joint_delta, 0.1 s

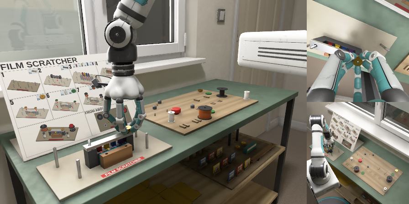R joints -62 45 103 0 31 166, 308 464 846, 0 0 -100, -26 -97 0, 24, tips 0 -20 146, 19 -6 148, 12 16 146, -12 17 146, -19 -6 147. Torso joints 734. Base. Camera -280 626 1103, 88 -37 -29, -39 -92 -2

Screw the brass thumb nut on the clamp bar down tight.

R500500499501502479501t500500499i500500499m500500499r500500500l499500499 B500500500
